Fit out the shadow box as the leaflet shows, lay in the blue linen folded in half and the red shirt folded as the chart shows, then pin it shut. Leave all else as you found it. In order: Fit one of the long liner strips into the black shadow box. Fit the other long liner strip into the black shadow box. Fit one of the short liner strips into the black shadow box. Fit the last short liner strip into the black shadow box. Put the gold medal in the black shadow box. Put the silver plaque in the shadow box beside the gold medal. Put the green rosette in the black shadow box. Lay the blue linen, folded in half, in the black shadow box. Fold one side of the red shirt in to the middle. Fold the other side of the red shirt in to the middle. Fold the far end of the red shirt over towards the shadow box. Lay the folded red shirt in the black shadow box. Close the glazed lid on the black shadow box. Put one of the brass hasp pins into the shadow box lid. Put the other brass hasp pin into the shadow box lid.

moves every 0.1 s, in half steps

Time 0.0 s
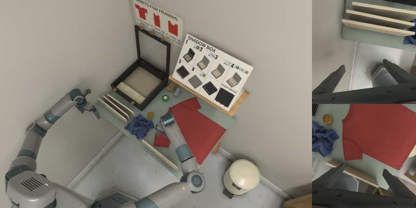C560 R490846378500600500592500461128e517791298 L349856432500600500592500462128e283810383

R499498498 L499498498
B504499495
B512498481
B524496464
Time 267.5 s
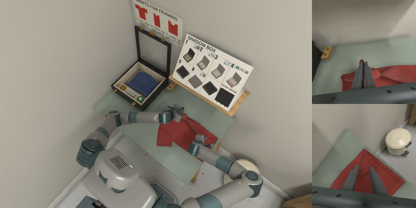C560 R550873381535582546492551414036e584789295 L515863439546569555577500436003e400828408

R485508489531530518500e497546465
R484506491531528518500e493544471
R486506492525522514500e497520486 L497498499
R490502495517516511500e500488511
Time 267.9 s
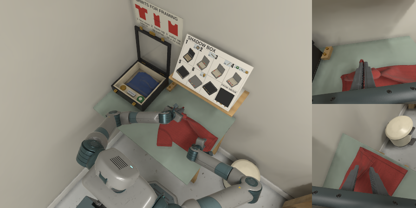C560 R548875379535577553474563427036e584796290 L515863439546569555577500436003e400828408

R481502501512510508500e497436561
R485502499509508507500e493382601
R481504501509508507500e468342647
R490502497507510506500e431320674
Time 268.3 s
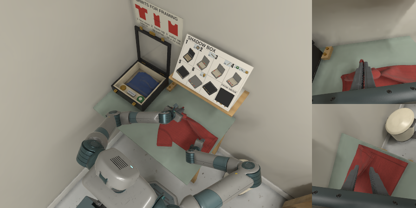C560 R545876380534575557467566433036e583780304 L515863439546569555577500436003e400828408

R506496493503510503500e416340656
R517492494500508500500e435394600
Re466450545
hold
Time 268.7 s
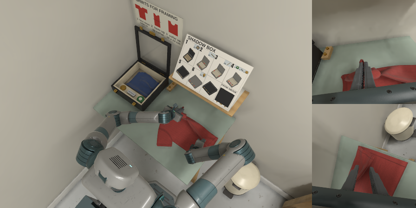C560 R546875379536574556464567435036e572759324 L515863439546569555577500436003e400828408

hold
hold
R499498498
hold
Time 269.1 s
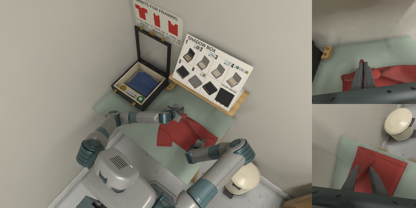C560 R547875379536575556464566434036e572758325 L515863439546569555577500436003e400828408

hold
hold
R499506503495504504500e509508490
R500516506491508510500e516516481
R502524510488512513500e520526475
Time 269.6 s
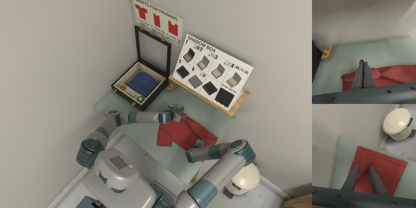C560 R547876380536577553461564434036e573759323 L515863439546569555577500436003e400828408

R502524510486514514500e516528479
R502524510486512514500e510524486
R501522508488510513500e507522489
R502522506493506509500e507524489
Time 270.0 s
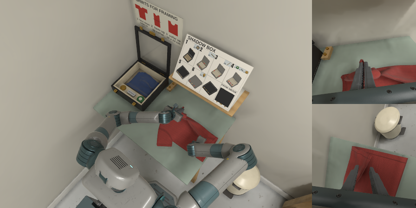C560 R547881382533584544451555432036e575764320 L515863439546569555577500436003e400828408

R501520504496504506500e505528490
R501518502e506532487
R499518503e504536488
hold
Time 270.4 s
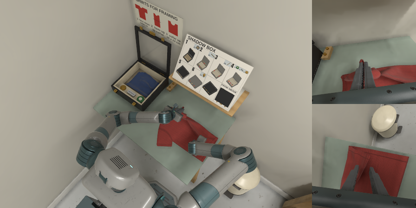C560 R548885383531586541448552432036e576769318 L515863439546569555577500436003e400828408

hold
hold
hold
R503498501e502508495
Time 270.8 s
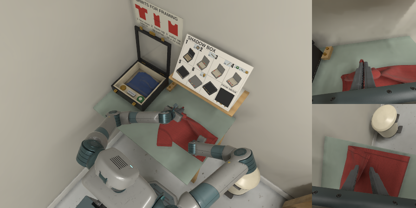C560 R548886383531585542449552432036e576770317 L515863439546569555577500436003e400828408

R507500506e505516490
R511500511e506520487
R511500511e506518487
R511498511e505514490
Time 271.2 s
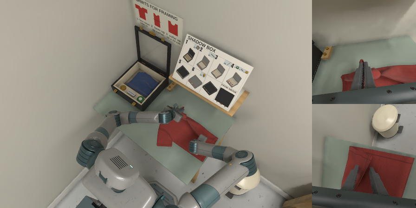C560 R549886385531586541449552432036e577773315 L515863439546569555577500436003e400828408

R511498511e506516487
R511498513e504520488
R511498511e504520488
R505498509
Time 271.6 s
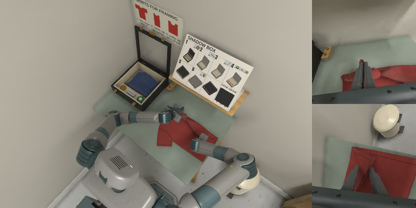C560 R551886387531585542449552432036e578775313 L515863439546569555577500436003e400828408

hold
R500498500
hold
hold
R499500496501500497500
